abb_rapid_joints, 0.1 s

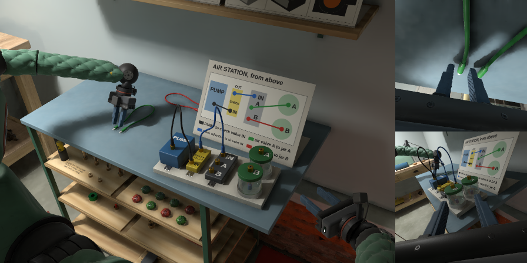R joints -11 112 -16 110 29 54 -125, 651 -479 177, 38 92 -12, 92 -38 0, 46. L joints 105 58 -118 99 -64 95 42, 680 399 24, -50 -5 -87, 10 -100 0, 26. Torso joints 531. Base. Camera -58 -732 941, 59 54 -60, 65 -76 -5
T_ROB_R: MoveAbsJ [-10.7,111.9,-15.7,110.3,29.2,54.2,-125.1], vmax, fine, tool0;
T_ROB_R: g_MoveTo 46.3;
T_ROB_L: MoveAbsJ [105.2,57.9,-118.2,99.5,-64.0,95.3,42.4], vmax, fine, tool0;
T_ROB_L: g_MoveTo 25.6;
Set_torso [531.2];
Set_base [0.0,0.0,0.0];

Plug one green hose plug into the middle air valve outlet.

T_ROB_R: MoveAbsJ [-10.7,111.9,-15.8,110.3,29.2,54.2,-125.2], vmax, fine, tool0;
T_ROB_L: MoveAbsJ [104.5,57.9,-118.3,99.5,-64.4,94.8,42.3], vmax, fine, tool0;
